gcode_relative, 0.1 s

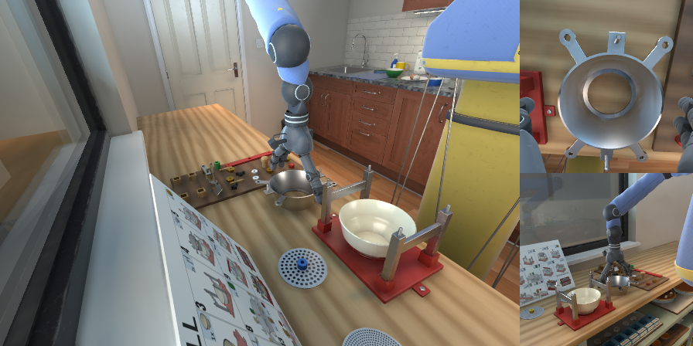R 626 -218 68, 0 0 -100, -12 -99 0, 152, tips 0 -112 163, 15 111 164, -15 111 164. Base. Camera 1030 261 455, -44 -75 -49, -84 54 -6

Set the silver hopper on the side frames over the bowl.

G91 G1 X-0.6 Y-0.3 Z-1.2
M100 (thumb) 0.0 8.0 5.0
M100 (index) 0.0 -8.0 5.0
M100 (middle) 0.0 -8.0 5.0
